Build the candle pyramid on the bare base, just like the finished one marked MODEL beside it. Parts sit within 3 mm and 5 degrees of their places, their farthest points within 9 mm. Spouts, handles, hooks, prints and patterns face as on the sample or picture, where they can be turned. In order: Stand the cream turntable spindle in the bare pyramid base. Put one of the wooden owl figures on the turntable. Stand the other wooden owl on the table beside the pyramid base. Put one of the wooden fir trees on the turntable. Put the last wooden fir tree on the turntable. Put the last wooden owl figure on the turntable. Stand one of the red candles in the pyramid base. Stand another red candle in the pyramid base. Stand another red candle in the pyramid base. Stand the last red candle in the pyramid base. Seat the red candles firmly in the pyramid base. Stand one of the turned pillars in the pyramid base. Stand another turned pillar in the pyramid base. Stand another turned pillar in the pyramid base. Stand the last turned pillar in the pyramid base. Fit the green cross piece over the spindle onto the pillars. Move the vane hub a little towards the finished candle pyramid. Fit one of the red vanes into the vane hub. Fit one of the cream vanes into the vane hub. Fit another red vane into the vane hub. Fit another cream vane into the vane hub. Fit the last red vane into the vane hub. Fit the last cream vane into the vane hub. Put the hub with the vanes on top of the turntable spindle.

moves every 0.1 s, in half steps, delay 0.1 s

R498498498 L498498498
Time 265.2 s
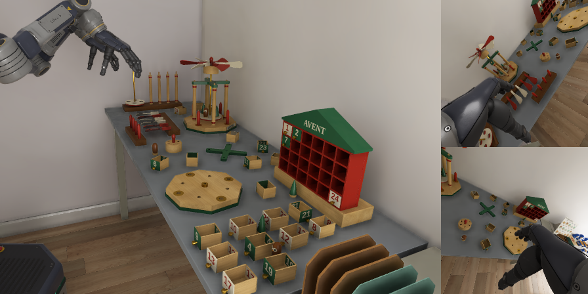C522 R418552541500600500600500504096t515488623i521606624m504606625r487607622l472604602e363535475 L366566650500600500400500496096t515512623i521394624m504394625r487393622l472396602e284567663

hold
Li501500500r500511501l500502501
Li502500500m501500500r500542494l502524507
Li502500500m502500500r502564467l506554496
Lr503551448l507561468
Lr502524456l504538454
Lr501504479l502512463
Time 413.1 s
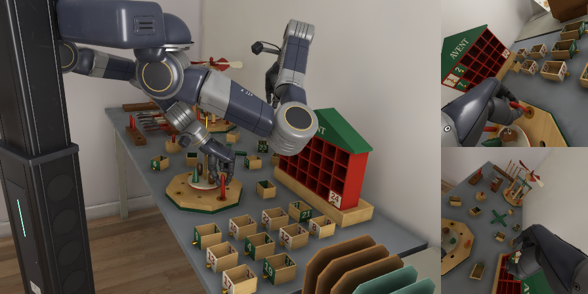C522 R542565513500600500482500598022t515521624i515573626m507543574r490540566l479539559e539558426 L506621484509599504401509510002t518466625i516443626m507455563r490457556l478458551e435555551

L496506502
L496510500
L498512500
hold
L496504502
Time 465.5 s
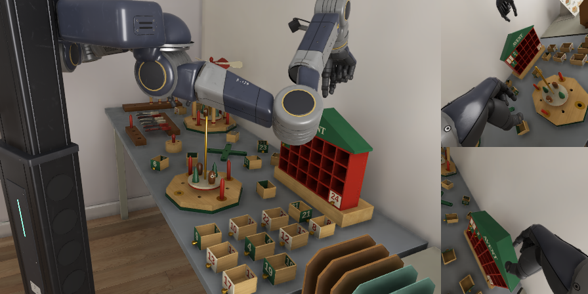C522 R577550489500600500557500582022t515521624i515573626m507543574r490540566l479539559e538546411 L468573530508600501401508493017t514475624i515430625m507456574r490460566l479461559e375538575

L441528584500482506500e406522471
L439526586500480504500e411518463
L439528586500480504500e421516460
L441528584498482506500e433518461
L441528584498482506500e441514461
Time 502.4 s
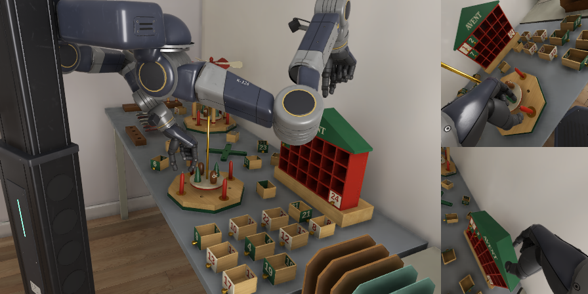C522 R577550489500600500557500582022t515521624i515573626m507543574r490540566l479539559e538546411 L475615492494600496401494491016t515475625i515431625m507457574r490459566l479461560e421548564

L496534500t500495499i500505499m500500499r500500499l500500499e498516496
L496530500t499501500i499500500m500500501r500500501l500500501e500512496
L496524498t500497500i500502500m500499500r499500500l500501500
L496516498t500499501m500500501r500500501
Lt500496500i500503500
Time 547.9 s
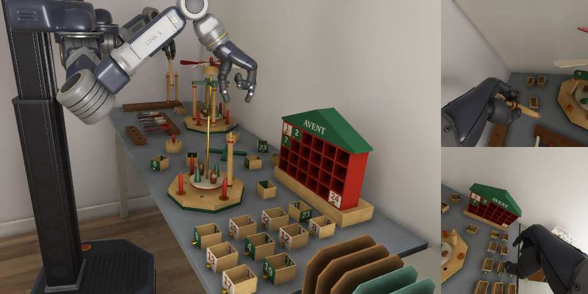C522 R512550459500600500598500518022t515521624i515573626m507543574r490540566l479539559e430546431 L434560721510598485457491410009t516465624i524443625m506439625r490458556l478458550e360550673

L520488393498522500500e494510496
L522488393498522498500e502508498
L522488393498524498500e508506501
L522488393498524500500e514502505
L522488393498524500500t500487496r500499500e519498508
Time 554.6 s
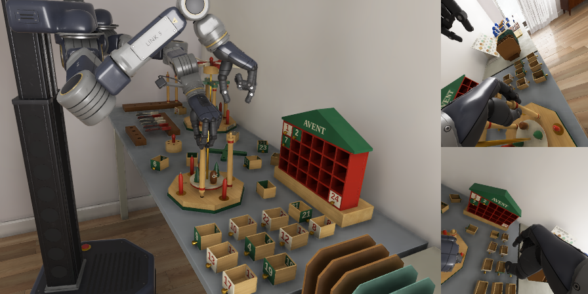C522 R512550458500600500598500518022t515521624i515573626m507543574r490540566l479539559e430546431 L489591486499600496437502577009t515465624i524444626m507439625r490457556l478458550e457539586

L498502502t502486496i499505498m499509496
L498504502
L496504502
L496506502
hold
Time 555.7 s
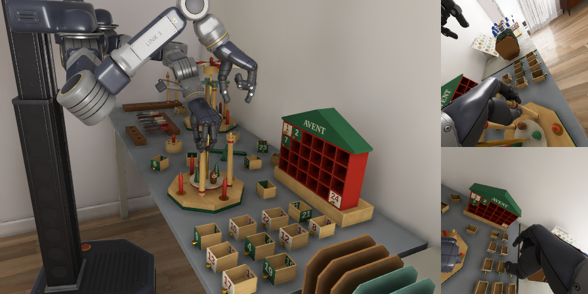C522 R512550458500600500598500518022t515521624i515573626m507543574r490540566l479539559e430546431 L489594486499600496437502577008t517464624i524444625m506439625r490457556l478458550e457541586

L498514504
L498510504
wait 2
L498508504
L498510504
hold
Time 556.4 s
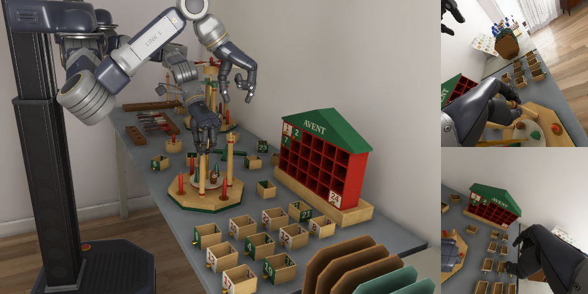C522 R512550458500600500598500518022t515521624i515573626m507543574r490540566l479539559e430546431 L489597486499600496437503577007t517464624i524445624m506440624r490457556l478458550e457542586

L498508504t499484495i499505499
L498504502
L498500500t499488496i499503499m499508497
Lt500496499i500501499m500503499
L498500502t500501500i500499500m500499500
Lt500502500i500498500m501498500
Lt500503500i500496500m500497500
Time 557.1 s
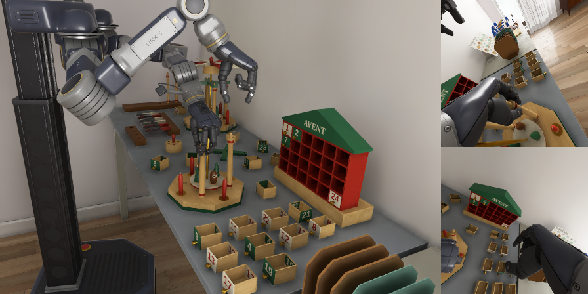C522 R512550458500600500598500518022t515521624i515573626m507543574r490540566l479539559e430546431 L489596486499600496437502577009t517465624i524445625m506439625r490457556l478458550e457542586

Lt500503500i500496500m500497500
hold
Lt499502500i500496500m501500500r500501502l500501501
Li500496500m500501500r500501504l500502505
Lt499502500i500496500l500502504
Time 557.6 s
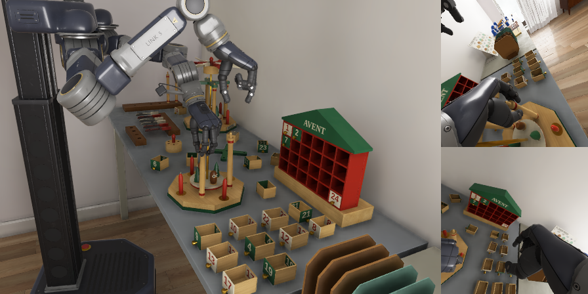C522 R512550458500600500598500518022t515521624i515573626m507543574r490540566l479539559e430546431 L489597486499600496437502577017t516469624i524440625m506435625r490457556l478458551e457542586

L496494502t499504500i500494501m500497501r500502506l501501506
L498480502t499507500i500492501m500493501r500501505
L498464504m500494500r500499503l501500504e502478498
L498450504r500500502e502472502
L498446504r500500502e502472498
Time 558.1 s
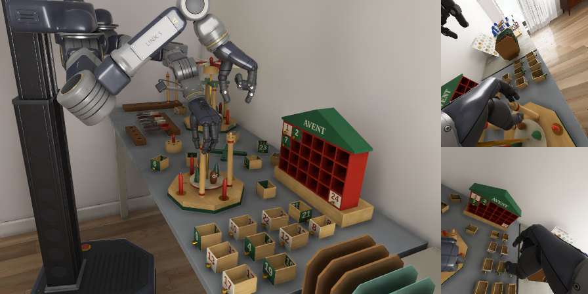C522 R512550458500600500598500518022t515521624i515573626m507543574r490540566l479539559e430546431 L489593486499600496437502577030t515475624i524430626m506431626r490459564l479461558e457540586

L498454504r500501501
L496466502r500501501
L498482502
hold
hold
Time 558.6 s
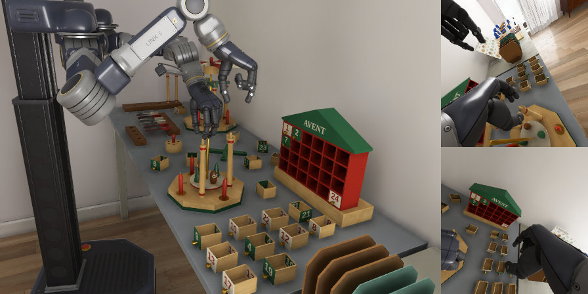C522 R512550458500600500598500518022t515521624i515573626m507543574r490540566l479539559e430546431 L489583487499600496437502577032t515477624i524429626m506430625r490460566l479461559e457535587

hold
L502472506500498500500
L509442511500496498500
L524424522500494498500
L541426537502490498500e499458512
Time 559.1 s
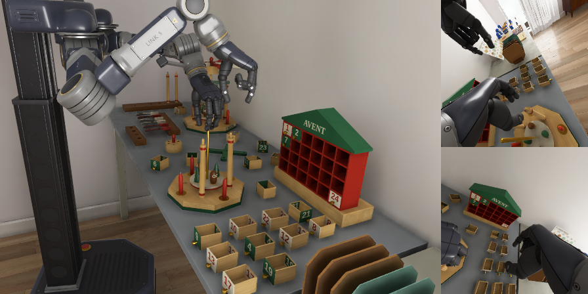C522 R512550458500600500598500518022t515521624i515573626m507543574r490540566l479539559e430546431 L491575488500600496435503576032t515477624i524429626m506430625r490460566l479461559e457532587

L560454551502486498500
L572492560502484498500
L562538551502486498500
L545568538500490498500
L524568522500494498500e503532510
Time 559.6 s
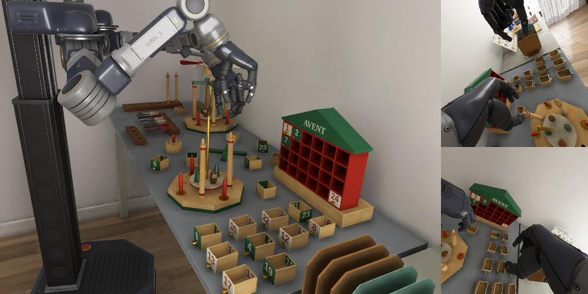C522 R512550459500600500598500518022t515521624i515573626m507543574r490540566l479539559e430546431 L507570500501600498427502568032t515477624i524429626m506430625r490460566l479461559e458529592

L509550513e502520502
L500526506
hold
L498498502
hold
L498502500t500497500i500503500m500503500
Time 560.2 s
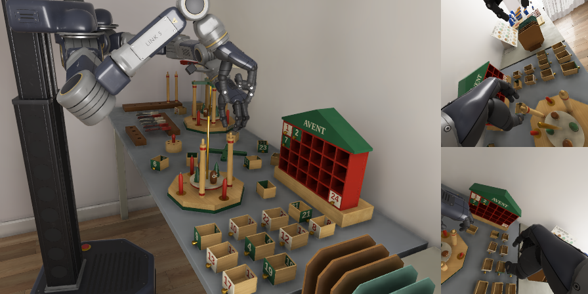C522 R512550458500600500598500518022t515521624i515573626m507543574r490540566l479539559e430546431 L511582503502600498425503566032t515477624i524429626m506430625r490460566l479461559e459534594

L496518500t500495499i500504499m500501500
L496536500t500498500i500503500m500502500
L498542500t500497500i500503500
L500542500t500502500i500499500m500499500
L498536500t500501500i500499500m500501500
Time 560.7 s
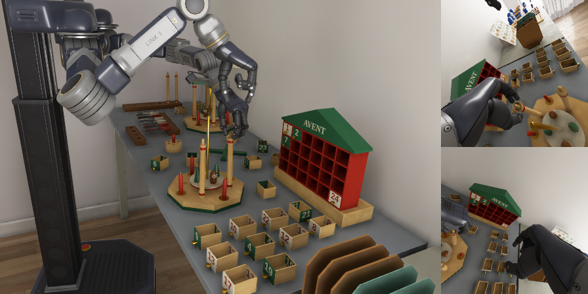C522 R512550458500600500598500518022t515521624i515573626m507543574r490540566l479539559e430546431 L511590503502600498425503566025t515473624i524433626m506432625r490460566l479461559e458538594

L498530502t500497500i500505500m500504500
L498518502i500505500e498504498
L498506502t500496500i500506500m500504500
Lt500496500i500506500m500504500
Lm500504500
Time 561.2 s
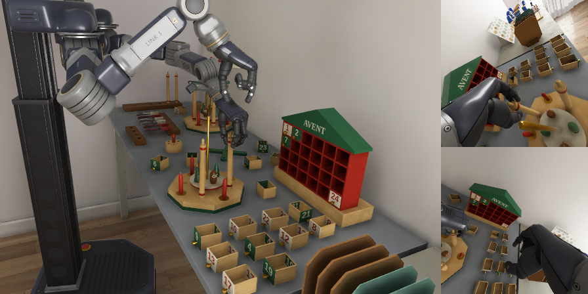C522 R512550458500600500598500518022t515521624i515573626m507543574r490540566l479539559e430546431 L511596503502600498425503566018t515470624i524438626m506436625r490460566l479461559e458540593

Lt500496500i500506500m500504500
Lt500501500i500502499m500505500
hold
Lt500497499i499503499m500500499
Lt501491498i499504499m500500499r500500499
L496500502t501489497i499505499m500501499r500500497l500500497
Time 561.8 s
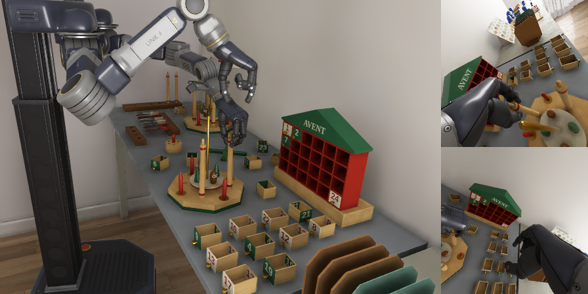C522 R512550458500600500598500518022t515521624i515573626m507543574r490540566l479539559e430546431 L511595503502600498425503566013t515470624i524443625m506442625r490460566l479461559e458540593

Lt501490498m500503499
L500502498502498502500i499505499r500500497
L504504496504498504500r500500497l501499498
L502504498504500502500i499506498m500504498r500500497l501499498
Lt501490497m500505498r500500497l501499498
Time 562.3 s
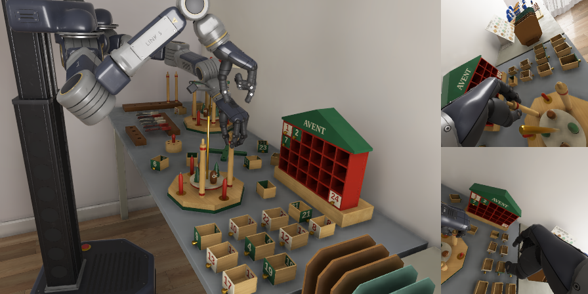C522 R512550459500600500598500518022t515521624i515573626m507543574r490540566l479539559e430546431 L512596502501600500424501565010t515467624i524443626m506440625r490460562l479460556e458540591

Lt502489497i498506498r500500497l500500498
Ll500500498
Lr500499498l500500498
L496502502
L496500502t501492498i499505499m500503499
Lt500497499i500501499m500501499r500501500
Lt500501500i500499500m500499500r500501501l500500501
Lt500502500i500498500m500498500
Lt500503500i500496500m500497500
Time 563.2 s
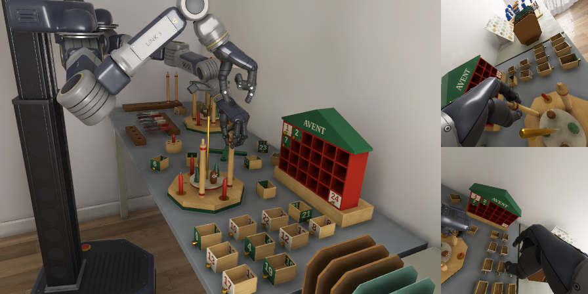C522 R512550458500600500598500518022t515521624i515573626m507543574r490540566l479539559e430546431 L512596502501600501425500566012t515468624i524443626m506440624r491460558l479459552e458540590

Lt500503500m500497500
Li500496500
Lt501500500i500495500r500500503l500500502
L496496502t500502500i500494500m500497501r500500504l500500503
L496480502t500506500i500492500m500493501r500501503l500501503
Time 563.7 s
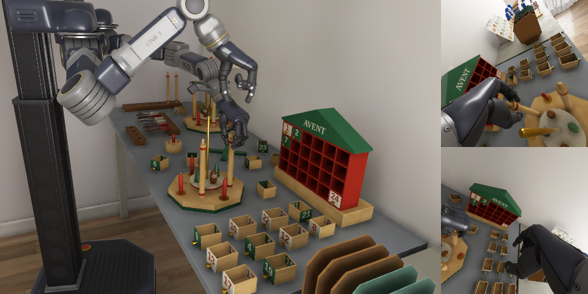C522 R512550458500600500598500518022t515521624i515573626m507543574r490540566l479539559e430546431 L512596502500600501425500566020t515471624i524438626m506436625r491460559l479460553e458540590

L498462502r500500502l500500503
L498450502t500504500m500496500r499500502l500500502
L498446502l500500502
L498454502r500500502
L498466502
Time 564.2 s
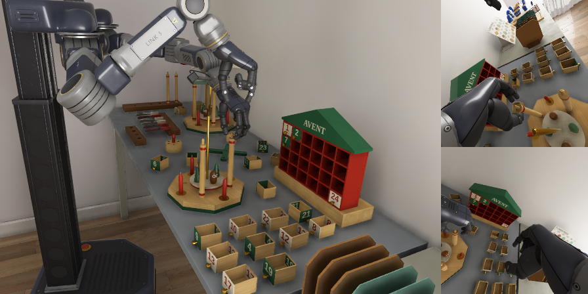C522 R512550458500600500598500518022t515521624i515573626m507543574r490540566l479539559e430546431 L512586502501600500425500566032t515477624i524430626m506430625r490461564l478460558e458536591

L496482502r500499502l500500501
Ll501501501
hold
hold
R490498475500508500500 L498476502e500484496
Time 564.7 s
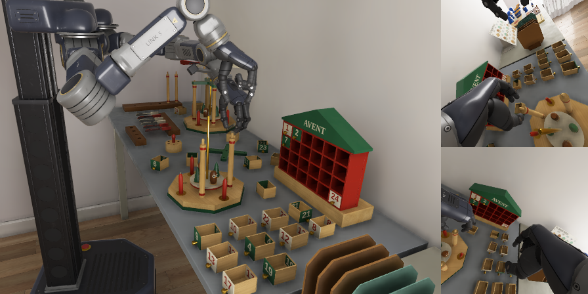C522 R512550458500600500598500518022t515521624i515573626m507543574r490540566l479539559e430546431 L511582502500600501425500566033t515477624i524430626m506430625r490460566l479461559e458534591

R482498446500518500500 L498454502e498472494
R474498420500528500500 L496450502
R471498406500532500500 L496460502
R470498399500534500500e459496489 L498476502
R470498399498534500500e459490489
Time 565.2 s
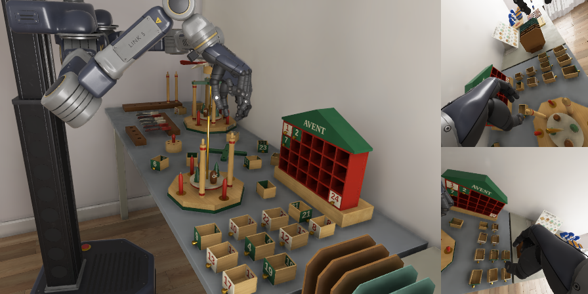C522 R507550439500600500600500496022t515521624i515573626m507543574r490540566l479539559e423547429 L512572502501600501425500566033t515477624i524430626m506430625r490460566l479461559e458529590

R472498400498534500500
R473498408500532500500
R477498428500524500500 L498498502
R484498451498516500500
R490498475498510500500
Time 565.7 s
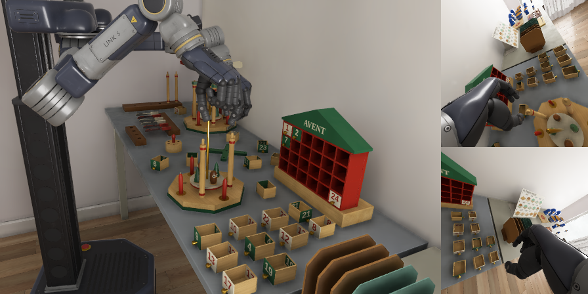C522 R501550415500600501595500469022t515521624i515573626m507543574r490540566l479539559e414545427 L512572502500600501425500566033t515477624i524430626m506430625r490460566l479461559e458529590

hold
hold
hold
hold
hold
R498494502 L496494502
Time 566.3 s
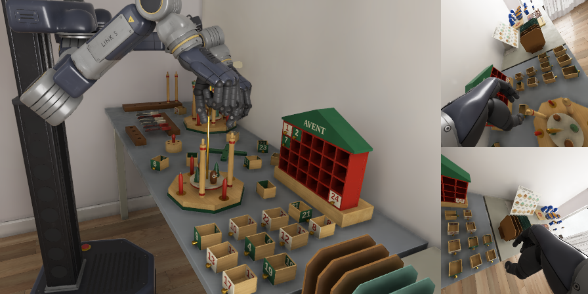C522 R500550413500600500594500466022t515521624i515573626m507543574r490540566l479539559e414545427 L512572502500600501425500566033t515477624i524430626m506430625r490460566l479461559e458529590

R498480502e500480500 L496482502e498484496
R498462504e500462500 L498464502e498468496
R496450504e502454500 L498450504e498456494
R496452502e504456500 L496452504e498460494
R498454502e504458500 L496454502e498462494
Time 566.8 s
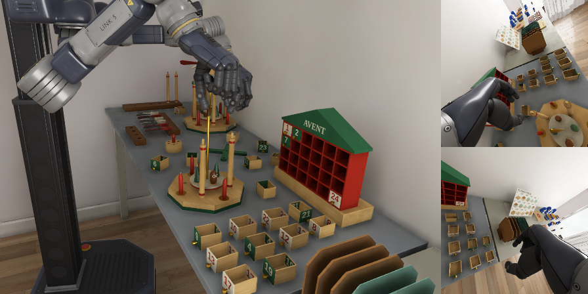C522 R500541413500600500594500466022t515521624i515573626m507543574r490540566l479539559e414538427 L512564502500600501425500566033t515477624i524430626m506430625r490460566l479461559e458522590

R498460502e504462500 L498460502e498462494
R498468502e502468500 L498468502e498468496
R498470502e502472500 L498472502e500472496
R496480502e500478502 L496480502e500476496
R496492502
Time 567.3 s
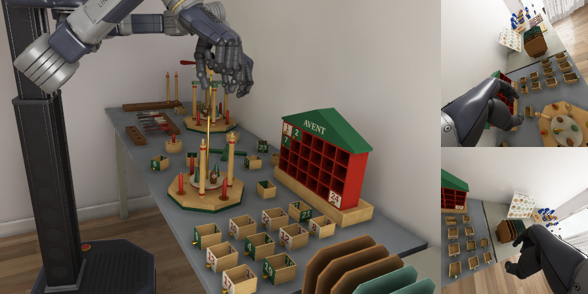C522 R500532413500600500594500466022t515521624i515573626m507543574r490540566l479539559e414528426 L512555502500600501425500566033t515477624i524430626m506430625r490460566l479461559e458512590

hold
hold
hold
hold
B499505502
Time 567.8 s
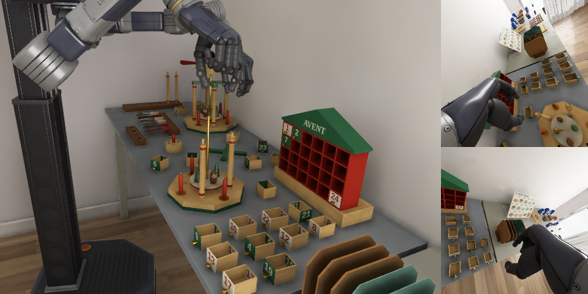C522 R500532413500600500594500466022t515521624i515573626m507543574r490540566l479539559e413527427 L512554502500600501425500566033t515477624i524430626m506430625r490460566l479461559e458511590

B496517508
B492532514
B489544519
L492492519498500500500 B488548521
B490543519
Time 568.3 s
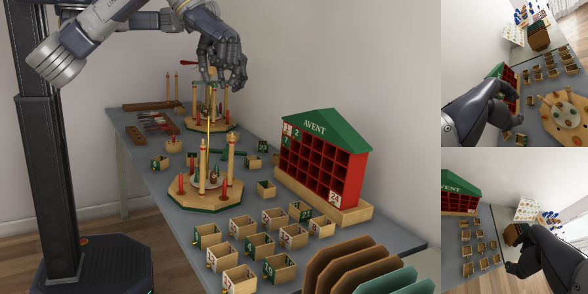C522 R500532433500600500595500470022t515521624i515573626m507543574r490540566l479539559e413527440 L507554522500600501422500562033t515477624i524430626m506430625r490460566l479461559e451511606

B493532514
B496516507
hold
hold
hold
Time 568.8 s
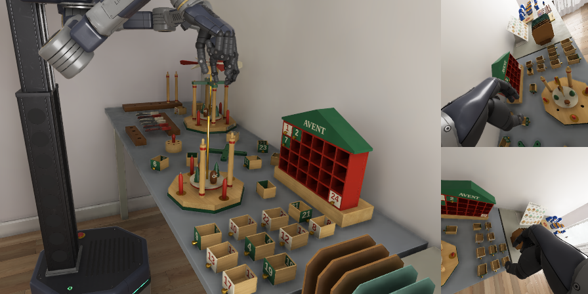C522 R499532448500600500596500473022t515521624i515573626m507543574r490540566l479539559e411527455 L503554538500600500420500559033t515477624i524430626m506430625r490460566l479461559e442511621

hold
hold
hold
hold
hold
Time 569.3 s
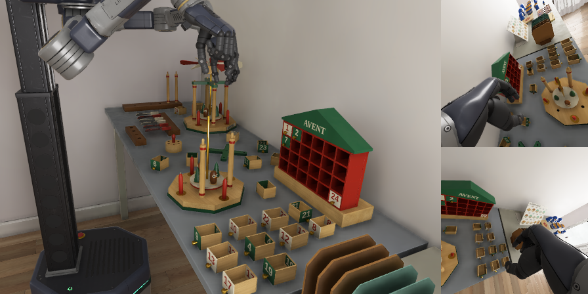C522 R499531449500600499596500474022t515521624i515573626m507543574r490540566l479539559e411527455 L503554539500600500420500559033t515477624i524430626m506430625r490460566l479461559e443511622

hold
L488498527500492500500
L477498560500484500500
L469496586500478500500
L464498598500476500500e493486588
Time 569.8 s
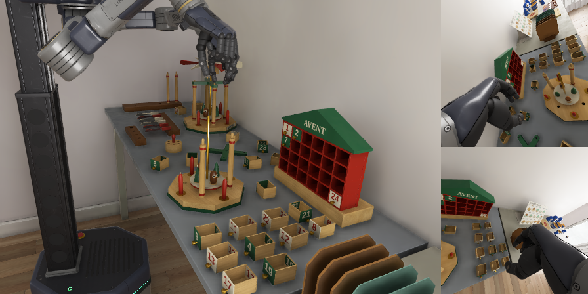C522 R499532448500600500596500473022t515521624i515573626m507543574r490540566l479539559e411527455 L500554545500600501415500553033t515477624i524430626m506430625r490460566l479461559e443510628

L464498602500474500500e487480587
L462498599500472500500e481486585
L462500599500472500500e476488582
L462498601500472502500
L464498604500472502500
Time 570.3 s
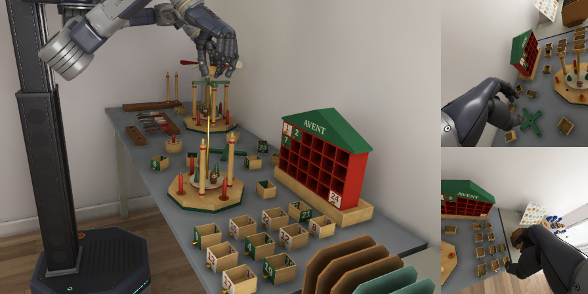C522 R499532448500600500596500473022t515521624i515573626m507543574r490540566l479539559e411527455 L491554573501600500404501530033t515477624i524430626m506430625r490460566l479461559e438507653

L464498602500472500500e465492567
L462498601502470500500e459488569
L462498601502472502500e455490565
L464500602500472502500e449494564
L464500602500472502500e445494562
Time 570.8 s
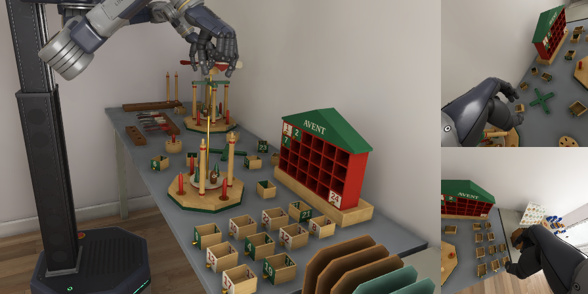C522 R499532448500600500596500473022t515521624i515573626m507543574r490540566l479539559e412527455 L481554601500600500400500503033t515477624i524430626m506430625r490460566l479461559e427505674

L462498601500472500500e442496556
L462498601500472500500e436496555
L462500601502472500500e432498553
L464500602502472502500e430500547
L464500602500472502500e425500542
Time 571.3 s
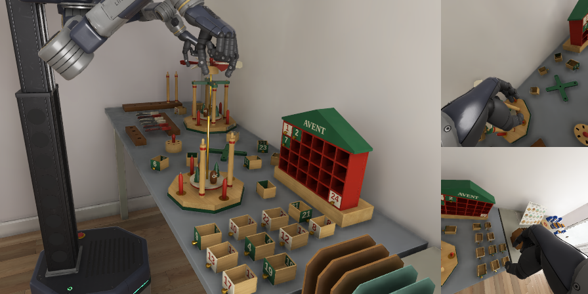C522 R499532448500600500596500473022t515521624i515573626m507543574r490540566l479539559e411527455 L472554629500600500403500476033t515477624i524430626m506430625r490460566l479461559e409504690

L464498600500472500500e423502538
L462498599500472500500e419502534
L462500601500472500500e418504528
L462500601500472500500e418506522
L464500602502472500500e423506516
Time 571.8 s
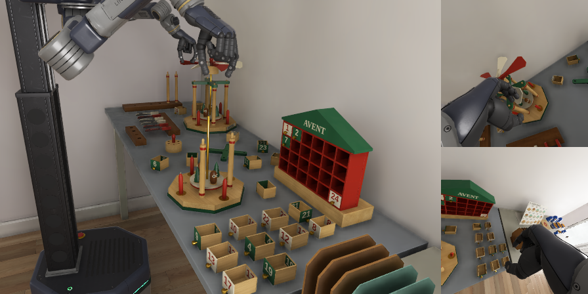C522 R499532448500600500596500473022t515521624i515573626m507543574r490540566l479539559e412527455 L462554656500600500413500451033t515477624i524430626m506430625r490460566l479461559e386504701

L464500602502472500500e425502510
L464500602500472500500e427500504
L464498602500472500500
L462498599500472500500
L462500599500472500500e446506496
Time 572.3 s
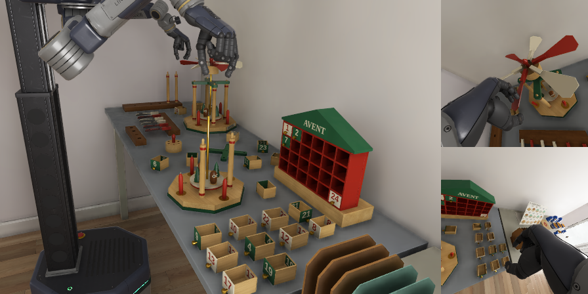C522 R499532448500600500596500473022t515521624i515573626m507543574r490540566l479539559e412527455 L452554684500600500429500429033t515477624i524430626m506430625r490460566l479461559e365506703

L464500602502472500500e452500494
L464500602502474500500e460502493
L462498599500472500500e466504493
L462498599500472500500e472502494
L464500600502472500500e480504496
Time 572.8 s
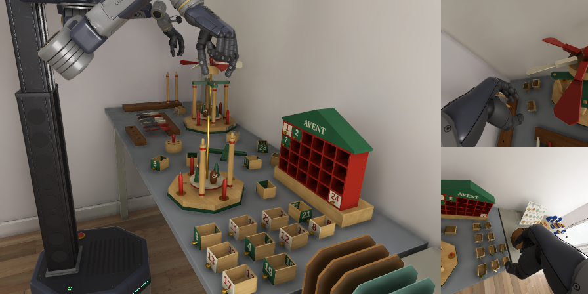C522 R499532448500600500596500473022t515521624i515573626m507543574r490540566l479539559e412527455 L443554712500600499451500413033t515477624i524430626m506430625r490460566l479461559e352507702

L464504600502472500500e486504497
L464512600500472500500e490504497
L464522598500472500500
L467528594502474500500
L467542590502476500500e510524505
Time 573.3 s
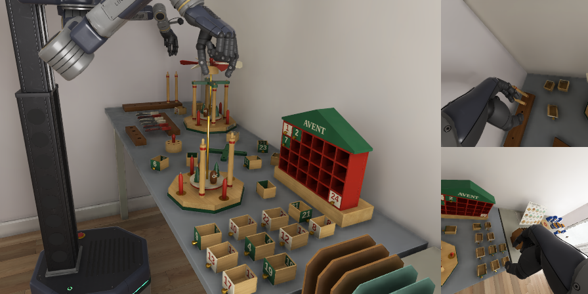C522 R499532448500600500596500473022t515521624i515573626m507543574r490540566l479539559e412527455 L433558739500600499475499403033t515477624i524430626m506430625r490460566l479461559e348509701

L467552586500476500500e514526505
L470560582502476500500e516528505
L470564578502478498500e522532506
L472560576502478498500e524534504
L474556572502480500500e532532504
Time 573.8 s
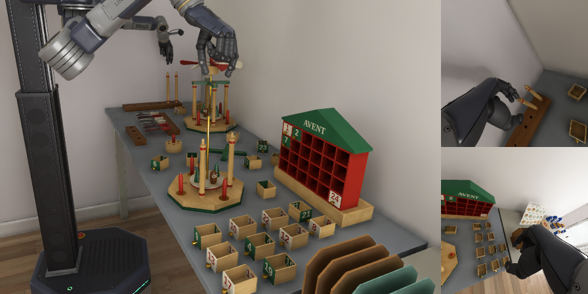C522 R499532448500600500596500473022t515521624i515573626m507543574r490540566l479539559e412527455 L425573763500600499497499400033t515477624i524430626m506430625r490460566l479461559e352517702

L480546555502484500500e532524504
L485532537500488500500e524516502
L492514519
hold
hold
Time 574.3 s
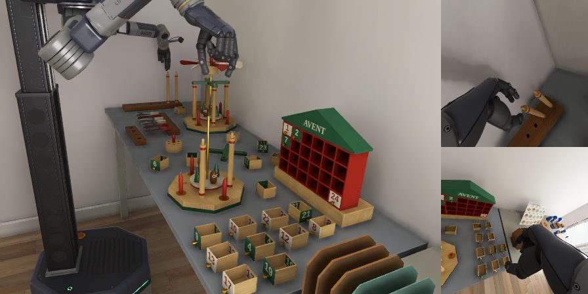C522 R499532448500600500596500473022t515521624i515573626m507543574r490540566l479539559e412527455 L421583774500600499508499400033t515477624i524430626m506430625r490460566l479461559e358522703

hold
hold
hold
L500498498
hold
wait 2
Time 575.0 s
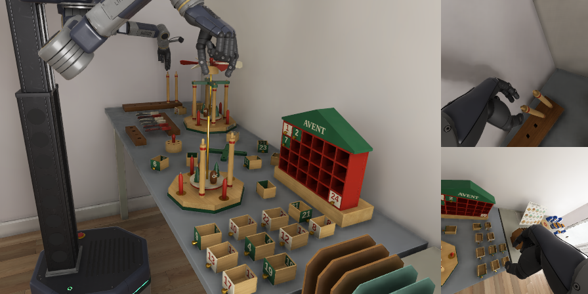C522 R499532448500600500596500473022t515521624i515573626m507543574r490540566l479539559e412527455 L421582774500600500508500400033t515477624i524430626m506430625r490460566l479461559e358522703

L500518500t500497500i500502500m500501500
L500538502502500498500t501493499i500504499m500503499r500500499l500500499
L500546502t500498500i500502500m500501500r499500500l500500501
L498542500t500495499i500504499m500503499r500500499l500500499
L498536500t500499500i500501500m500501500r500500501l500500501
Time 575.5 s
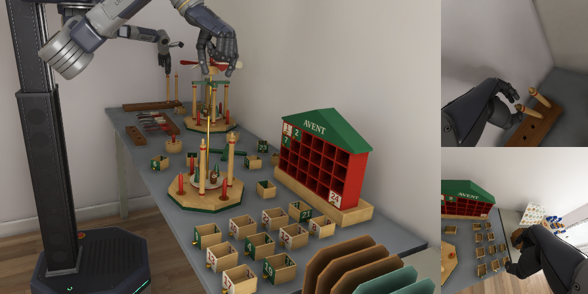C522 R499532448500600500596500473022t515521624i515573626m507543574r490540566l479539559e412527455 L422590774500600500508500400026t515473624i524432625m506431625r490460566l479461559e359526702

L500530498500500500500t500498500i500504500m500504500
L500518498t500498501i500504501m500504501
L498508500t500497500i500504500m500504500
Lt500496500i500506500m500505500
Lt500496500i500506500m500505500
